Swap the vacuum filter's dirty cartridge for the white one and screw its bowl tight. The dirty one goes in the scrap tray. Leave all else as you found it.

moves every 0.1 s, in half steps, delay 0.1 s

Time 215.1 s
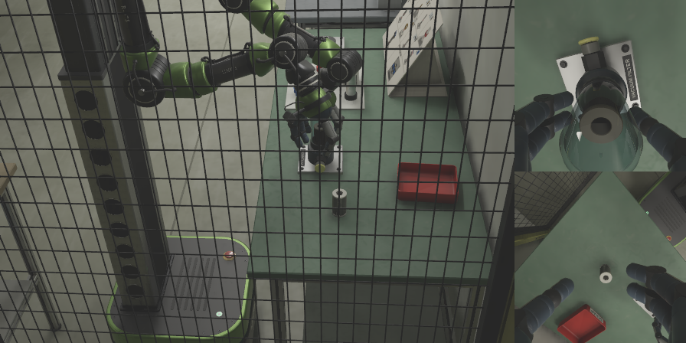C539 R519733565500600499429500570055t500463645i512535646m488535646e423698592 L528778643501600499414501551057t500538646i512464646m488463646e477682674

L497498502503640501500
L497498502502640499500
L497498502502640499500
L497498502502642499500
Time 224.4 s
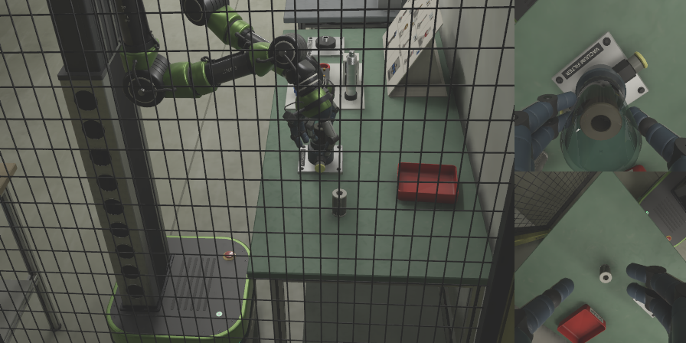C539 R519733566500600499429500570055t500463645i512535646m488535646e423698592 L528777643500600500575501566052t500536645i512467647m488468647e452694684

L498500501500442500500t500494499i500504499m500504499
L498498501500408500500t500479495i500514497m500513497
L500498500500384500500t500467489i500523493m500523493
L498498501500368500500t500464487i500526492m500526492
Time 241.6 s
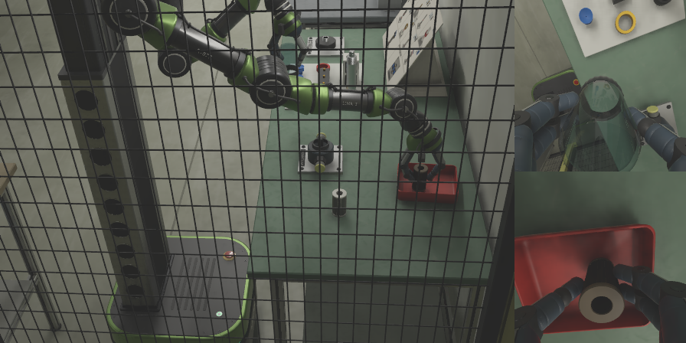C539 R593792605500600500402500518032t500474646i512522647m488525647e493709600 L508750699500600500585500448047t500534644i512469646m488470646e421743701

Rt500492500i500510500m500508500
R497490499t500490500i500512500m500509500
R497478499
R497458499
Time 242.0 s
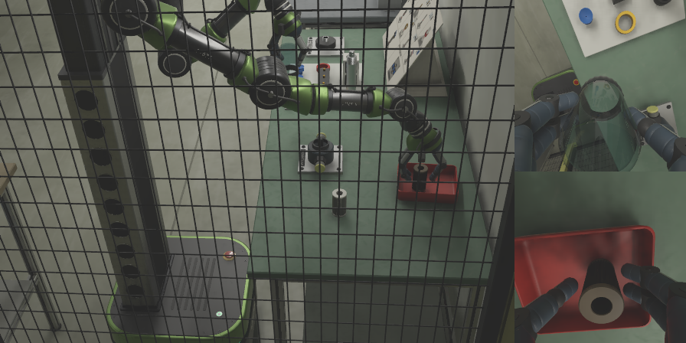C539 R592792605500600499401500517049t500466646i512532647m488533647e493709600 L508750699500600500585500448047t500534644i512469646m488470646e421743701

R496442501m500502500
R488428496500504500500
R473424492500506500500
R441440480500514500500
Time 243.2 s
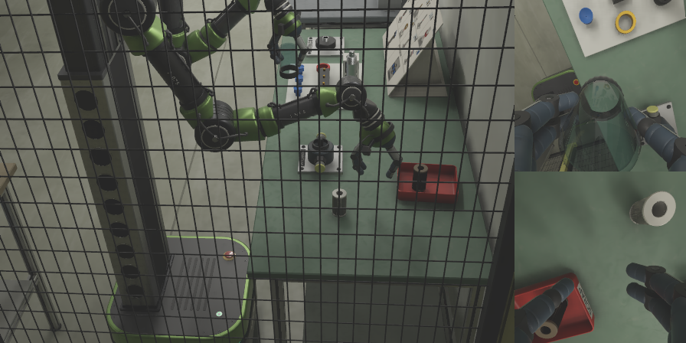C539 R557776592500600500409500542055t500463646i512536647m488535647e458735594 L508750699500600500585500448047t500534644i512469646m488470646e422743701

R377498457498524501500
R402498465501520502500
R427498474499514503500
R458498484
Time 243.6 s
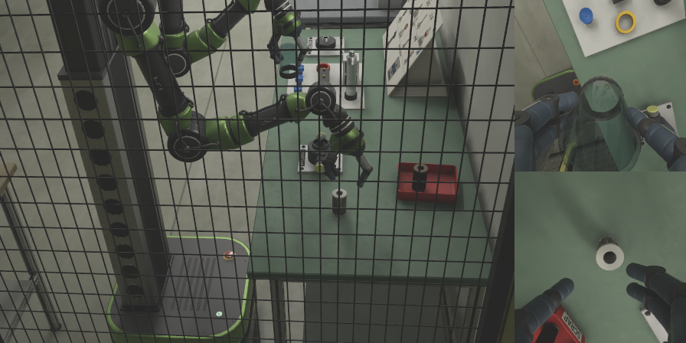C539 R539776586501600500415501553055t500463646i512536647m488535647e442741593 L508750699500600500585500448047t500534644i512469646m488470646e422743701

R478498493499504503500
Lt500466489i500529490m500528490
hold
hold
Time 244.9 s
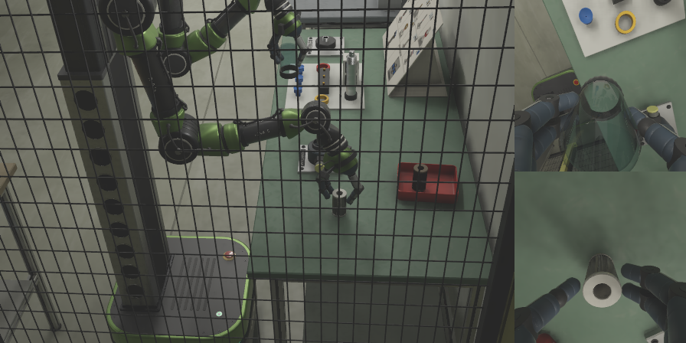C539 R536790585499600500416499555044t500469645i512531647m488531647e436742592 L508750699500600500585500448047t500534644i512469646m488470646e422743701

hold
hold
hold
hold
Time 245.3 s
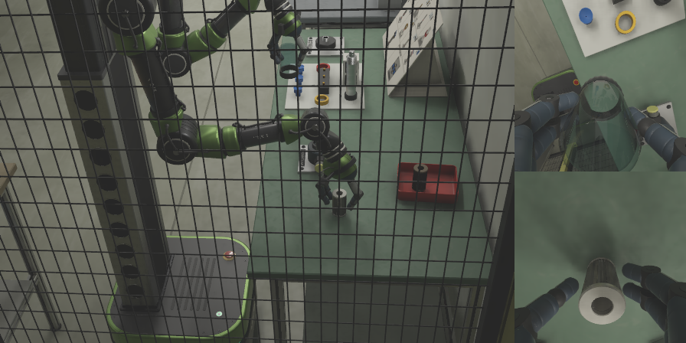C539 R536794585500600500416500555046t500468646i512531647m488531647e435742592 L508750699500600500585500448047t500534644i512469646m488470646e422743701

Rt500504500i500495500m500495500
R498498501t500505500i500494500m500494500
Rt500505500i500494500m500494500
Rt500505500i500494500m500494500
Rt500505500i500494500m500494500
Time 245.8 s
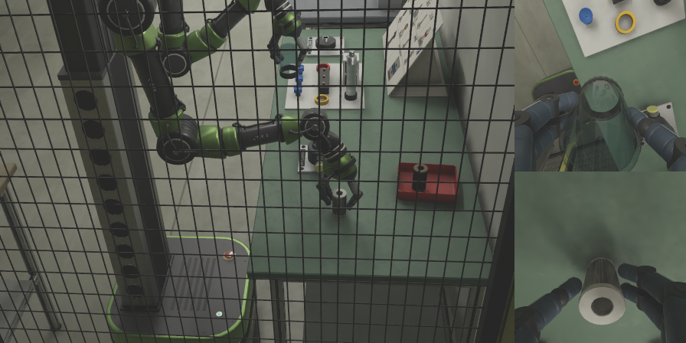C539 R536794585500600500416500555037t500473646i512526647m488526647e435742592 L508750699500600500585500448047t500534644i512469646m488470646e422743701

Rt500505500i500494500m500494500
Rt500501499i500498499m500498499
Rt500507498i500495498m500494498
Rt500513495i500491496m500490496
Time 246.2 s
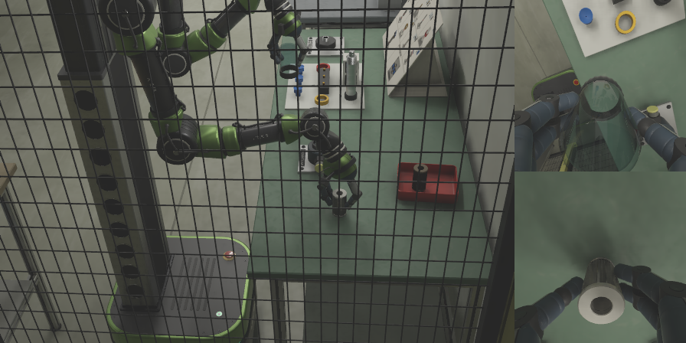C539 R536794585500600500416500555031t500474646i512523647m488523648e435742592 L508750699500600500585500448047t500534644i512469646m488470646e422743701

Rt500517494i500488496m500487496
hold
R497488499t500515495
R497472499
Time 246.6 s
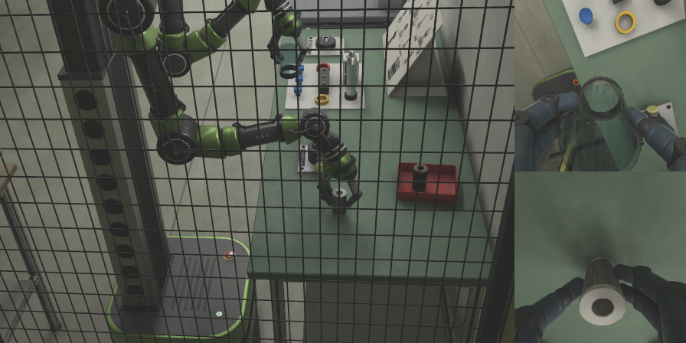C539 R536794585500600500416500555029t500476645i512522646m488523647e435742592 L508750699500600500585500448047t500534644i512469646m488470646e422743701

R497446499
R500422500
R499402503
R498392508
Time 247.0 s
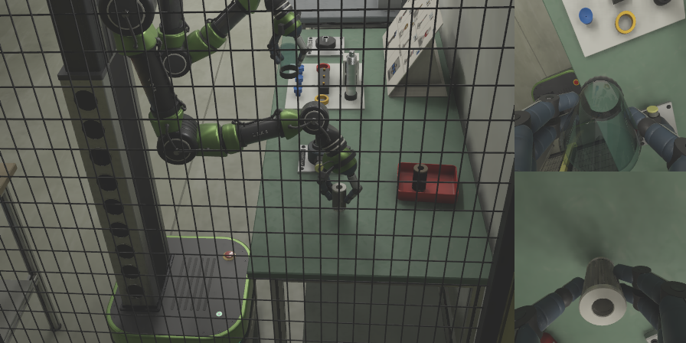C539 R536787585500600500416500555029t500476645i512522646m488523647e435742592 L508750699500600500585500448047t500534644i512469646m488470646e422743701

R494394531
R489406555
R485434589
R482460613499502503500
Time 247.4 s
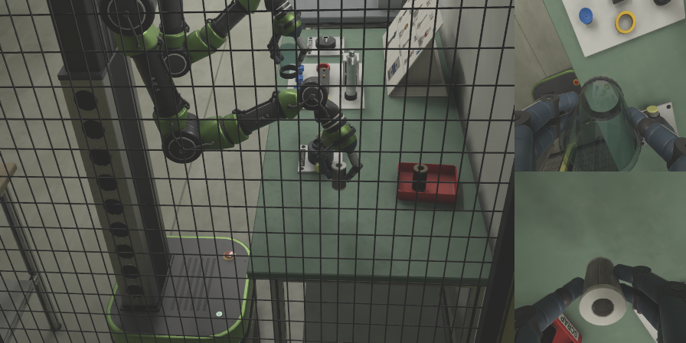C539 R536771588501600500416501555029t500476645i512522646m488523647e438742593 L508750699500600500585500448047t500534644i512469646m488470646e422743701

R480482629
R480492636500502500500
R480498639
R480498639502502499500
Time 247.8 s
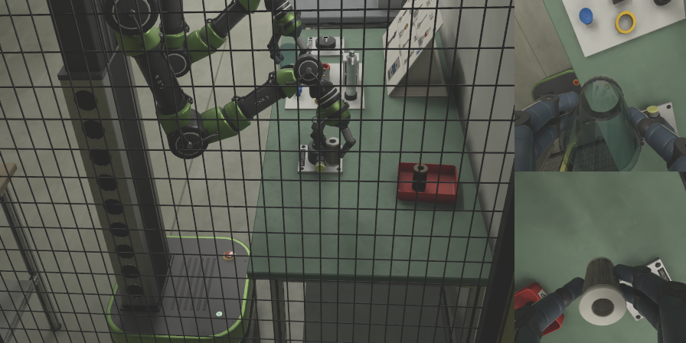C539 R533766607500600499417500556029t500476645i512522646m488523647e440741597 L508750699500600500585500448047t500534644i512469646m488470646e422743701

R477500638
R477500635501502502500
R480510621
R483520600
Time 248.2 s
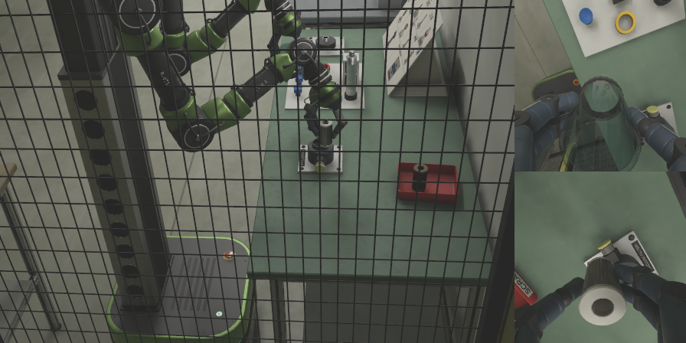C539 R530766629500600499417501556029t500476645i512522646m488523647e442740603 L508750699500600500585500448047t500534644i512469646m488470646e422743701

R488524565
R493524533
R496516512
hold
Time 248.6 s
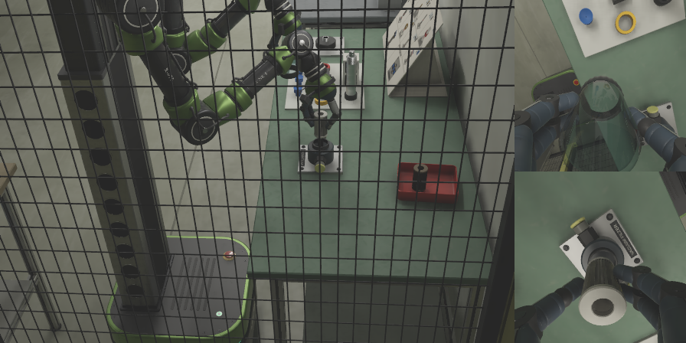C539 R528770642500600499418500557029t500476645i512522646m488523647e444739607 L508750700500600500585500448047t500534644i512469646m488470646e422743701

hold
hold
hold
R499500498
R498504497
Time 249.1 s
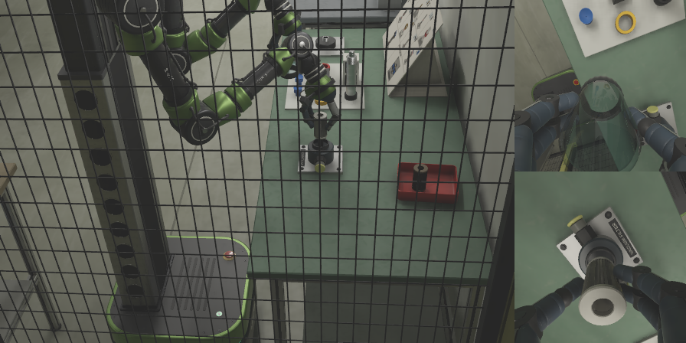C539 R528771643500600500418500557029t500476645i512522646m488523647e444739607 L508750699500600500585500448047t500534644i512469646m488470646e422743701

R496508498
R496510498
R497512499
R497514499
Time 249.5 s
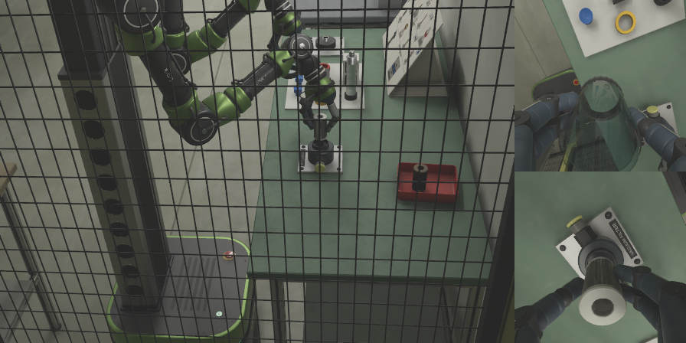C539 R528772642500600500418500557029t500476645i512522646m488523647e444739607 L508750699500600500585500448047t500534644i512469646m488470646e422743701

R497514499
R497514499
R499514498
R499514498
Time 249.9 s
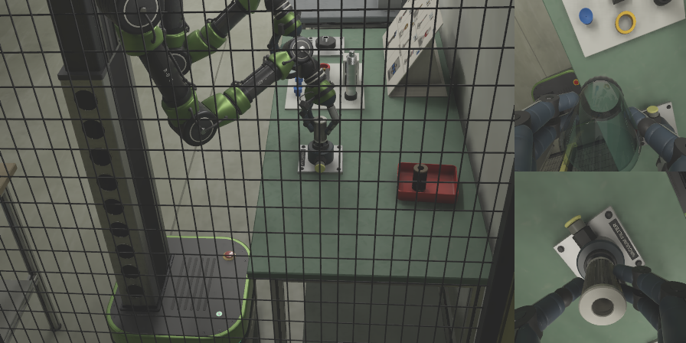C539 R528775642500600500418500557029t500476645i512522646m488523647e443739607 L508750699500600500585500448047t500534644i512469646m488470646e422743701

R499514498
R499514498
R496514498
R496514498
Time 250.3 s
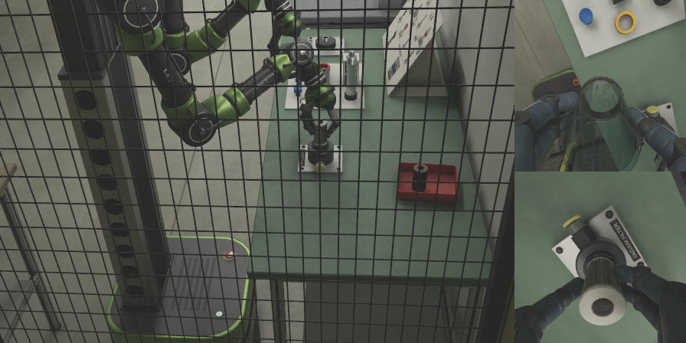C539 R528777642500600500418500557029t500476645i512522646m488523647e443740606 L508750699500600500585500448047t500534644i512469646m488470646e422743701

R497514499
R499514498
R499514498
R499514498
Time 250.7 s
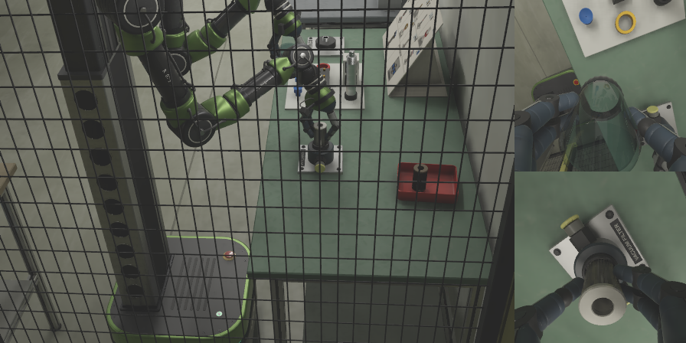C539 R528780642500600500418500557029t500476645i512522646m488523647e442740606 L508750699500600500585500448047t500534644i512469646m488470646e422743701

R497512499
hold
R497498499
hold
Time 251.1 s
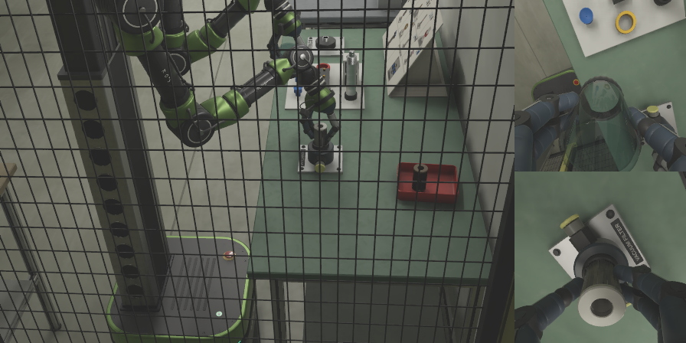C539 R528780642500600500418500557028t500476645i512522646m488522646e442740606 L508750699500600500585500448047t500534644i512469646m488470646e422743701

hold
hold
hold
hold
Rt500507498i500494498m500493498
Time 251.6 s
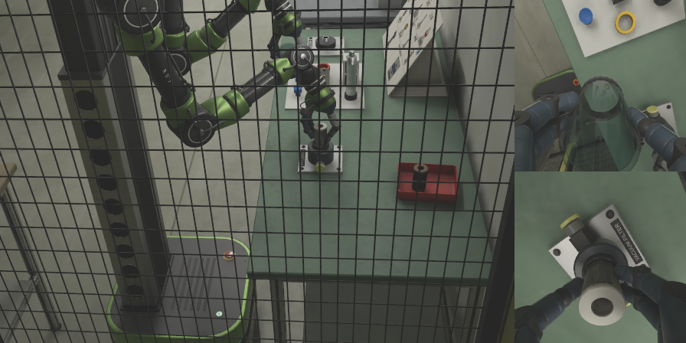C539 R528780642500600500418500557029t500476645i512522646m488523647e442740606 L508750699500600500585500448047t500534644i512469646m488470646e422743701

Rt500499500i500499500m500499500
Rt500499500i500502500m500501500
R499500498500498500500t500498500i500503500m500503500
Rt500497500i500504500m500504500
Rt500492500i500509500m500509500
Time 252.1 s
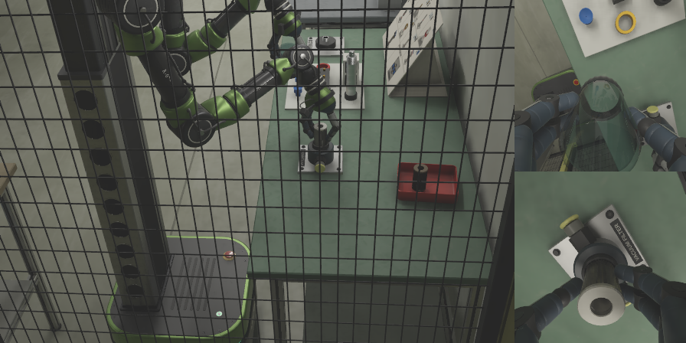C539 R528780642500600500417500556033t500474645i512524646m488524647e442740606 L508750699500600500585500448047t500534644i512469646m488470646e422743701

R497494499t500491500i500510500m500510500
R497488499
R497476499
R499466498i500502500
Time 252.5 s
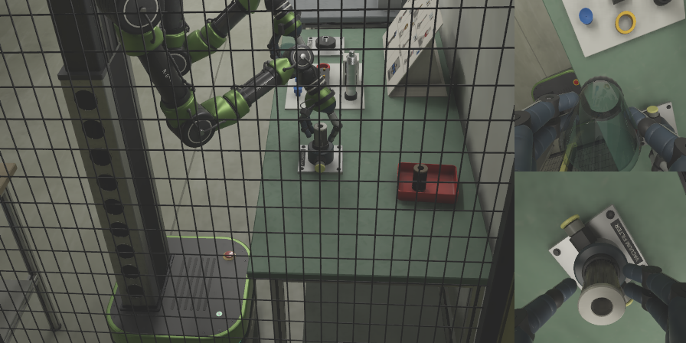C539 R528780642499600500417500556050t500466645i512533646m488533647e442740606 L508750699500600500585500448047t500534644i512469646m488470646e422743701

R499460498t500499501
R499458498500502500500
R497464499
R497472499
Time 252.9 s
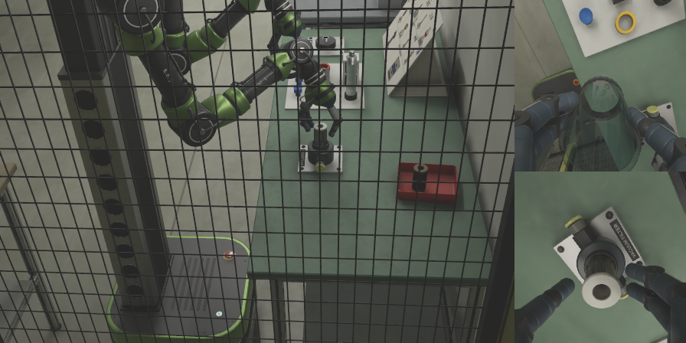C539 R528774642500600500417500556054t500464646i512534646m488535647e443740606 L508750699500600500585500448047t500534644i512469646m488470646e422743701

hold
hold
hold
hold
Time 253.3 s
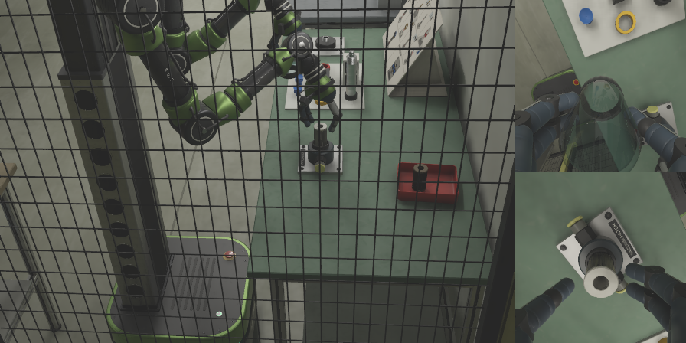C539 R528771642500600500418500557054t500464646i512534646m488535647e444739607 L508750699500600500585500448047t500534644i512469646m488470646e422743701

R499498498
R499492498e500494500 L497492499e502494499
R499482498e499482498 L497480499e502482499
R497466499e499468498 L499466498e500468500
R497452499e500454500 L499452498e503454501
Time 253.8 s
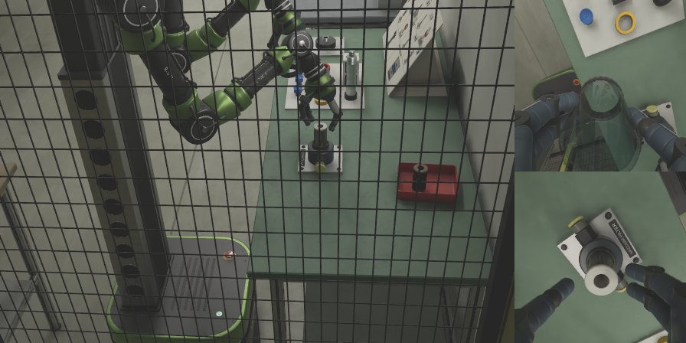C539 R528769642499600500418500557054t500464646i512534646m488535647e444738607 L508749699500600500585500448047t500534644i512469646m488470646e422742701

R497438499e500446500 L499438498e507448500
R499432498e501442502 L497432499e508444502
R499432498e501442502 L497430499e508444502
R499436498e500442500 L497434499e506444501
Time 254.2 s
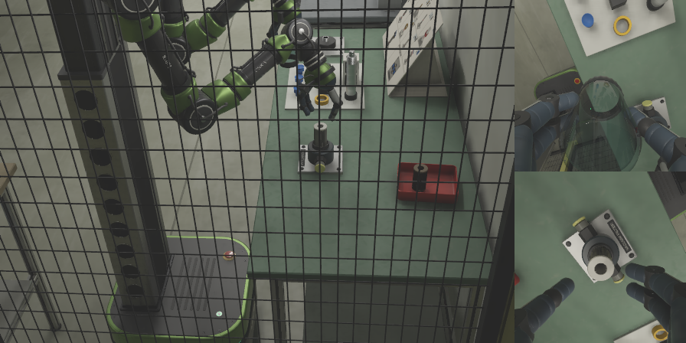C539 R528760642500600500418500557054t500464646i512534646m488535647e444731607 L508740699500600500585500448047t500534644i512469646m488470646e422734701

R497438499e500442500 L497438499e503444501
R497442499e499444498 L496444498e500442500
R497444499e499444498 L496444498e500444500
R499444498e499444498 L498444497e500444500
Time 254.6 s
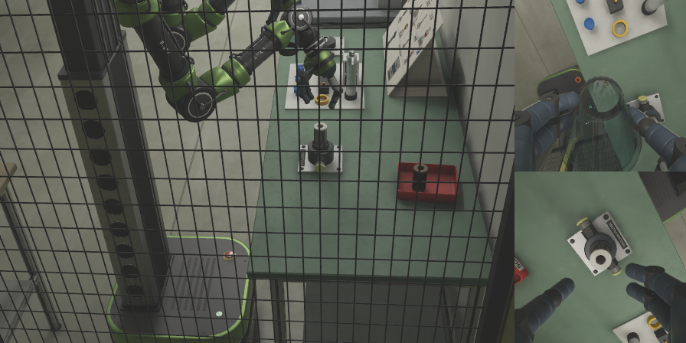C539 R528750642499600500418500557054t500464646i512534646m488535647e444722607 L508730700500600500585500448047t500534644i512469646m488470646e423725701

R499442498e500444500 L499442498e503444501
R499442498e500444500 L499442498e503444501
R497444499e499444498 L497444499e500444500
R497444499e499444498 L497444499e500444500
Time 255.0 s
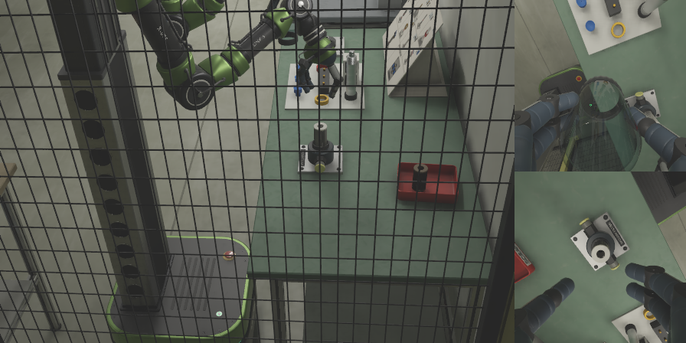C539 R528742642499600500418500557054t500464646i512534646m488535647e444713607 L508721699500600500585500448047t500534644i512469646m488470646e423717701

R496444498e499444498 L497442499e500444500
R496444498e499444498 L497442499e502444499
R499446498e499444498 L497444499e500444500
R499454498e497444499 L498452497e493442500
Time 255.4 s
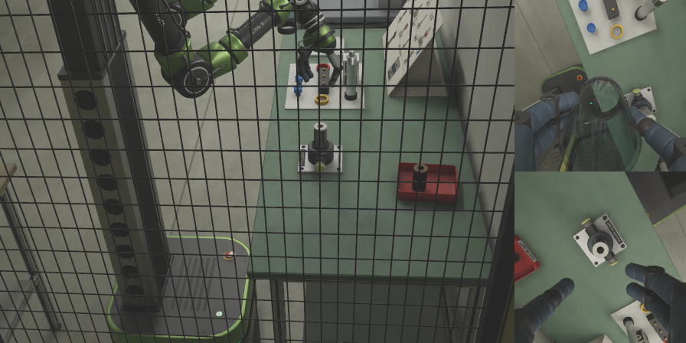C539 R528733642499600500418500557054t500464646i512534646m488535647e444704607 L508712700500600500585500448047t500534644i512469646m488470646e423708701

R499466498e496456498 L498466497e492454498
hold
hold
hold
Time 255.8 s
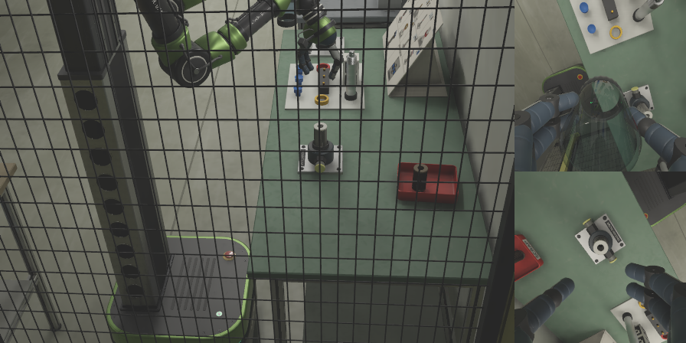C539 R528728642499600500418500557054t500464646i512534646m488535647e444696607 L508708699500600500585500448047t500534644i512469646m488470646e422700701

L497496499
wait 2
R494496484 L502506489
R493498464 L505518475500502500500
R488498428 L513538451500506500500
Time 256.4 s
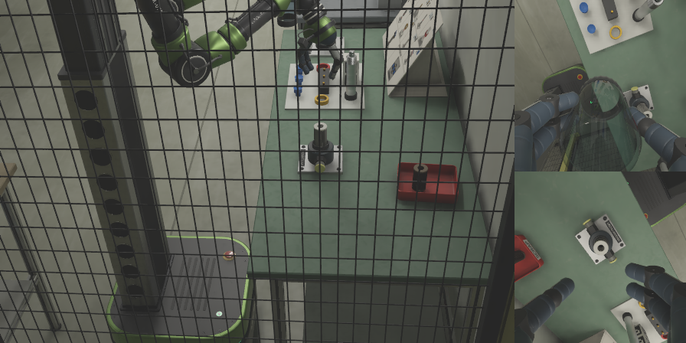C539 R528728641499600500418500557054t500464646i512534646m488535647e444696607 L508708699500600499585500448047t500534644i512469646m488470646e422700701

R484498397 L520554429500508500500
R481498371501502497500 L527568410500512500500
R478498356 L532578400502512499500
R478498351 L533582394501512497500
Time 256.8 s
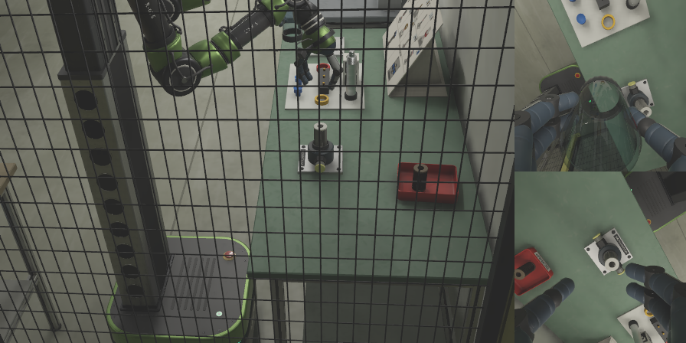C539 R526728626500600500418500557054t500464646i512534646m488535647e438698601 L512717688499600500583501444047t500534644i512469646m488470646e421700702

R477498350 L533584394501512497500
R477498350 L533584394499512498500
R477500350 L534586393499512498500
R477500350 L534586393499512498500
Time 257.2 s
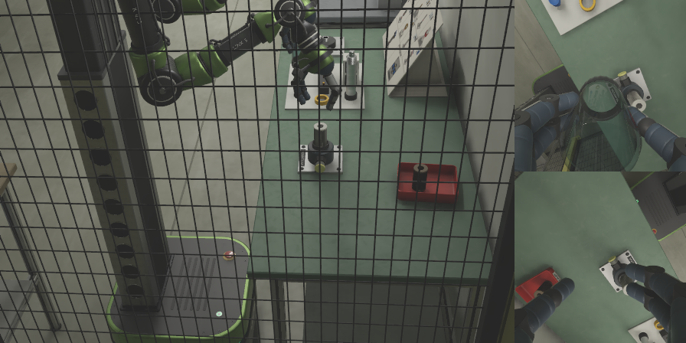C539 R523728602500600501418500557054t500464646i512534646m488535647e429700594 L517730672499600501579501439047t500534644i512469646m488470646e424700704

R478498351 L534586393499512498500
R477498354 L534584393499514498500
R479498365 L534584396499514498500
R482498390 L532584407499512498500
